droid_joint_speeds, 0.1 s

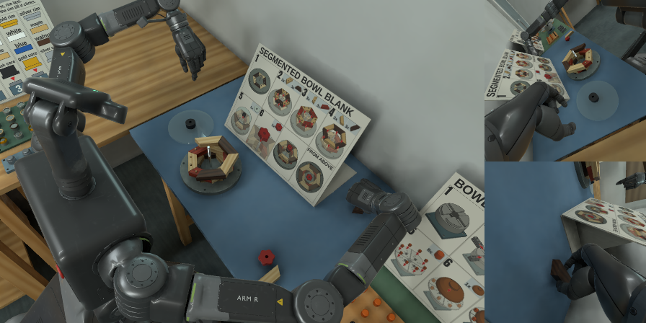R joints 84 44 -72 56 117 -68 -113, 662 -286 17, 54 8 -84, -24 97 -6, 10, tips 15 29 124, 15 64 125, 7 43 69, -10 40 61, -21 40 55. L joints 119 61 -101 76 133 -90 -72, 486 343 163, 0 1 -100, 1 100 1, 22, tips 15 -21 124, 15 -73 125, 7 -44 74, -10 -40 66, -21 -39 59. Torso joints 214. Base. Camera 59 -530 931, 36 50 -79, 80 -59 -1

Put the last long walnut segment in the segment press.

[0.00, 0.00, 0.00, 0.00, 0.00, 0.00, 0.00, 1.00, 0.000, 0.000, 0.000, 0.000, 0.000, 0.000, 0.000, 0.000, 0.000, 0.000, 0.001, -0.013, -0.002, -0.002, -0.010, 0.00, 0.00, 0.00, 0.00, 0.00, 0.00, 0.00, 0.78, 0.000, 0.000, 0.000, 0.000, 0.000, 0.000, 0.000, 0.000, 0.000, 0.000, 0.000, 0.000, 0.000, 0.000, 0.000, 0.000, 0.000, 0.000, 0.00]
